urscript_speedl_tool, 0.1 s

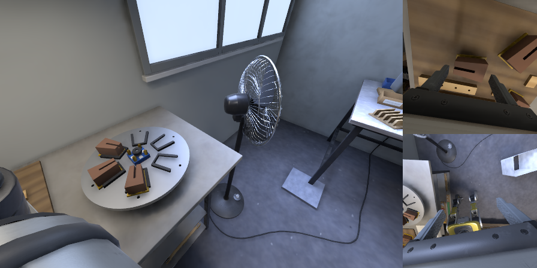R 289 66 141, 0 100 0, 88 0 -47, 110. L -715 392 89, 0 100 0, 69 0 72, 86. Base. Head 28 41. Camera 1352, 0 65 76, 100 0 0

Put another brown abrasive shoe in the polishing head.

speedl(in_tool([0.000, 0.000, 0.000, 0.00, 0.00, 0.00]), a=5) # right
rq_move(0) # right
speedl(in_tool([0.003, -0.003, 0.047, 0.00, 0.00, 0.00]), a=5) # left
rq_move(54) # left
set_base([0.000, 0.000, 0.00])
set_head([0.00, 0.00])
